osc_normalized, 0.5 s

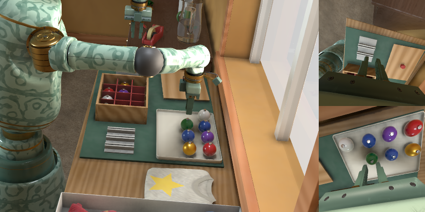R 592 -231 865, 0 0 -100, -28 -96 0, 24. L 510 239 958, 0 0 -100, 96 -28 0, 20. Base. Camera -31 -1631 1768, 29 81 -51, 95 -29 9

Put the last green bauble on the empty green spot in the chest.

[-0.001, -0.001, -0.190, 0.000, 0.000, 0.000, 0.56, 0.000, 0.000, 0.000, 0.000, 0.000, 0.000, 0.63, 0.000, 0.000, 0.000]
